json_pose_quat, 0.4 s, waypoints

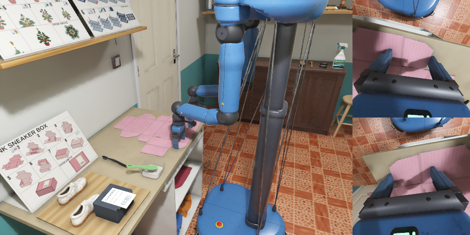R 373 -144 14, 0 1 -100, -5 100 1, 94. L 360 115 14, 0 -1 -100, -5 100 -1, 94. Base. Camera -153 1226 807, 38 -80 -46, -91 -41 -3
{"right": {"position": [0.373, -0.144, 0.014], "rotation": [0.000, 0.023, -1.000, -0.006], "gripper": 0.094}, "left": {"position": [0.360, 0.115, 0.014], "rotation": [0.000, 0.025, -1.000, 0.005], "gripper": 0.094}, "base": [0.000, 0.000, 0.000]}

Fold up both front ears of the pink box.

{"right": {"position": [0.374, -0.137, 0.015], "rotation": [0.000, 0.023, -1.000, 0.005]}, "left": {"position": [0.362, 0.108, 0.014], "rotation": [0.001, 0.025, -1.000, -0.006]}}
